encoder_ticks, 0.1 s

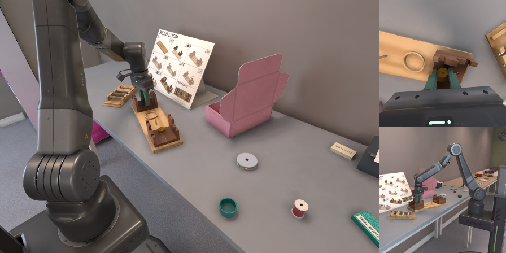R joints -44 40 83 0 57 -135, 476 305 49, 0 0 -100, 2 100 0, 26. Torso joints 387. Base. Camera 54 -440 514, 55 59 -59, 72 -70 -3
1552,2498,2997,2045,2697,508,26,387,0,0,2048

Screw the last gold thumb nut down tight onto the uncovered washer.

1552,2497,2999,2048,2692,824,14,387,0,0,2048
